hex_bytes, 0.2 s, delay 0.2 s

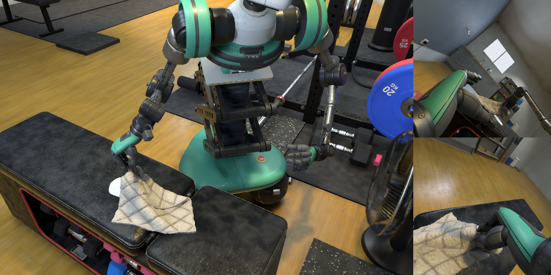R -251 688 752, 4 100 -8, -98 3 -18, 0, tips 16 35 125, 22 49 125, 3 46 124, -12 47 121, -28 49 109. L 289 700 868, -99 -17 -1, -6 29 96, 96, tips 15 12 123, 21 -106 124, 4 -106 125, -13 -107 122, -28 -104 102. Camera 1268, 1 59 80, 100 -1 0

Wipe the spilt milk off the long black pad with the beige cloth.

6859967B08077F681AFFF800800800800800800800800800800800800800800800800800800800800800000800800800800800800800800800800800800800800800
